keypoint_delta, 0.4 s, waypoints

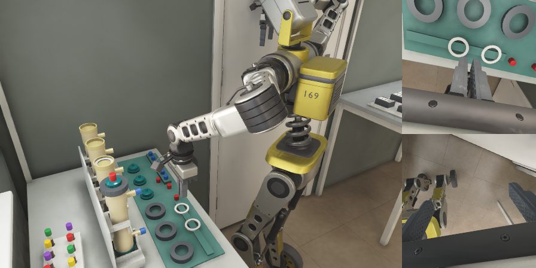R 300 277 1405, 2 100 7, 47 -7 88, 110. L -52 598 722, -1 100 0, -47 -1 88, 6. Base. Camera 1503, 0 48 88, 100 -1 0

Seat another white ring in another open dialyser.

R500500500 L530575495498500504502500496 B500500500
